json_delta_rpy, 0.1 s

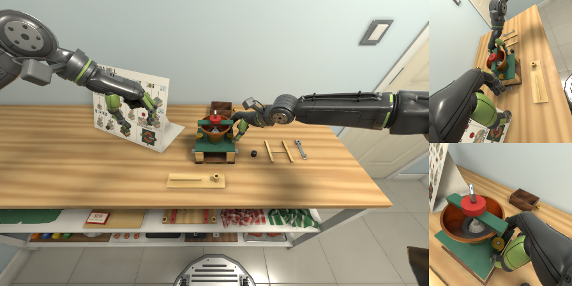R 534 -63 98, -12 45 -88, 97 26 0, 40, tips 15 19 124, 23 75 126, 6 74 125, -10 41 65, -21 39 59. L 429 208 244, -2 1 -100, -42 91 1, 40, tips 15 -19 124, 24 -74 125, 7 -74 125, -10 -40 66, -21 -39 60. Base. Head 0 46. Camera 103 1 497, 70 0 -72, 0 -100 0

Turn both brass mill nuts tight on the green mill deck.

{"right": {"thumb": {"thumb_x": 0.1, "thumb_y": 1.4, "thumb_z": 0.0}, "middle": {"middle_x": 0.0, "middle_y": -1.8, "middle_z": -0.5}}}
